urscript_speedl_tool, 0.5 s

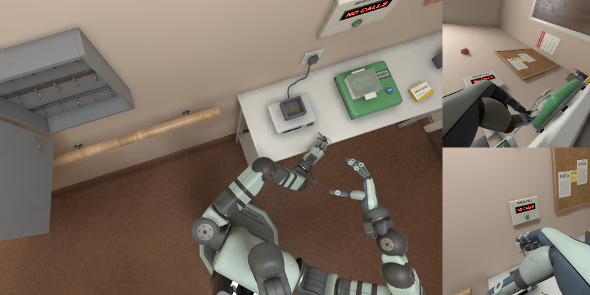R 326 813 74, -75 45 48, 47 -15 87, 81, tips 13 -10 103, 18 89 104, 3 90 105, -11 90 102. L 436 1233 257, 57 38 73, -23 93 -30, 0, tips 13 -31 104, 14 -42 105, 5 -37 54, -8 -35 49. Camera 1281, -1 98 19, 100 1 0

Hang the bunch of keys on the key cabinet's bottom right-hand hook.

speedl(in_tool([0.000, 0.000, 0.000, 0.00, 0.00, 0.00]), a=5) # right
rq_move(0) # right
set_thumb([0.000, 0.000, 0.000]) # right
set_index([0.000, 0.000, 0.000]) # right
set_middle([0.000, 0.000, 0.000]) # right
set_ring([0.000, 0.000, 0.000]) # right
speedl(in_tool([-0.081, -0.093, -0.023, 0.05, 0.13, -0.17]), a=5) # left
rq_move(255) # left
set_thumb([0.000, 0.000, 0.000]) # left
set_index([0.000, 0.000, 0.000]) # left
set_middle([0.000, 0.000, 0.000]) # left
set_ring([0.000, 0.000, 0.000]) # left
